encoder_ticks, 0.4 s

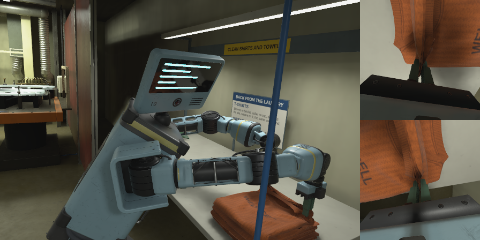R joints 130 14 -111 46 -70 84 -81, 679 -185 904, -1 0 -100, 94 35 -1, 6. L joints 133 4 -109 59 -70 82 148, 612 26 909, -1 0 -100, -99 -11 1, 8. Torso joints 358. Base. Camera 51 -949 1404, 16 97 -20, 99 -15 6
3533,2212,787,2572,1250,3008,1122,6,3561,2096,813,2719,1255,2979,3727,8,358,0,0,2048

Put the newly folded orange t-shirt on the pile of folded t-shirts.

3520,2180,785,2510,1255,3037,1094,5,3546,2084,820,2673,1271,3001,3695,5,358,0,0,2048
